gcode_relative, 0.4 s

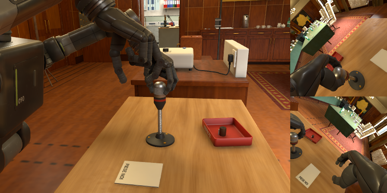R 459 -241 1073, 0 0 -100, 100 0 0, 36, tips 15 21 124, 24 72 125, 6 72 125, -10 41 66, -22 39 59. L 519 -1 975, 0 1 -100, -95 32 1, 29, tips 16 -24 124, 24 -69 125, 7 -69 125, -9 -41 57, -21 -41 52. Base. Camera 486 -734 1187, -2 95 -30, 100 1 -3

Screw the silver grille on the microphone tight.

T1 G91 G1 X0.3 Y-0.2 Z-0.2 A0.0 B0.0 C0.0 S36.1
T2 G91 G1 X-0.1 Y-0.1 Z0.0 A0.3 B0.0 C-40.4 S14.2
T2 M100 (thumb) -1.8 5.4 3.9
T2 M100 (index) 0.5 -3.0 1.1
T2 M100 (middle) -0.4 -2.2 1.5
T2 M100 (ring) -0.7 -1.8 -1.4
T2 M100 (little) -0.4 -1.0 -1.0
